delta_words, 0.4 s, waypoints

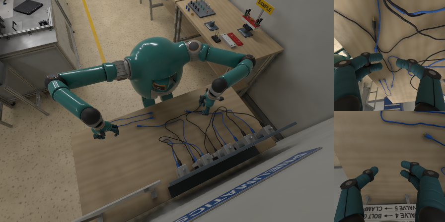R -303 798 270, 0 100 -1, 92 0 40, 50, tips 0 -34 146, 12 33 147, -12 33 147. L 233 813 448, -14 99 -1, 3 -1 -100, 26, tips 0 22 129, 12 -21 130, -12 -21 130. Base. Camera 974, 2 88 47, 100 -2 0

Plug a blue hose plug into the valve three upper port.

R right 0 open 1t500500500i500500500m500500500 L left 51 down 47 away 29 cw 13 open 1t500500500i500499499m500500500 B498500500
